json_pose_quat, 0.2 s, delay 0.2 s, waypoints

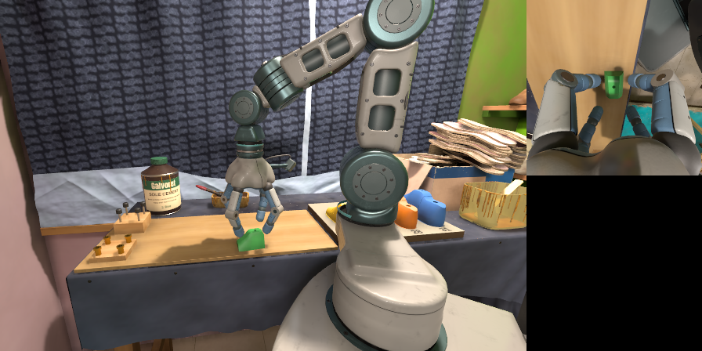R 356 -92 71, 0 0 -100, -3 100 0, 67, tips 0 -43 157, 44 0 158, 0 43 157, -43 0 157. Base. Camera 55 339 324, 51 -82 -25, -85 -53 1
{"arm": {"position": [0.356, -0.092, 0.071], "rotation": [0.001, -0.014, 1.000, -0.001], "gripper": 0.067, "thumb": [0.000, -0.043, 0.157], "index": [0.044, 0.000, 0.158], "middle": [0.000, 0.043, 0.157], "ring": [-0.043, 0.000, 0.157]}, "base": [0.000, 0.000, 0.000]}

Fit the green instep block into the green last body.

{"arm": {"position": [0.357, -0.094, 0.059], "rotation": [0.002, -0.010, 1.000, -0.001], "gripper": 0.068, "index": [0.044, 0.000, 0.157], "middle": [0.000, 0.044, 0.157]}, "base": [0.001, 0.000, 0.000]}
